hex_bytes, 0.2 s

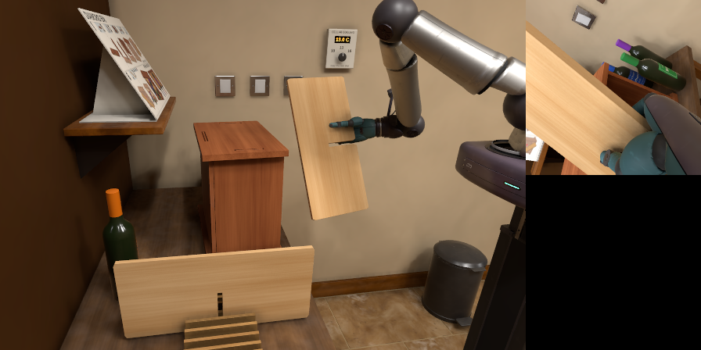R 215 236 1030, -93 -5 -37, -37 33 87, 3, tips 15 36 124, 21 55 126, 4 53 125, -13 51 121, -27 49 108. Base. Camera 631, 1 37 93, 100 -2 0

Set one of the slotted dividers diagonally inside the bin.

6C2A087907A28848DAFFF800800800800800800800800800800800800800800800800800800
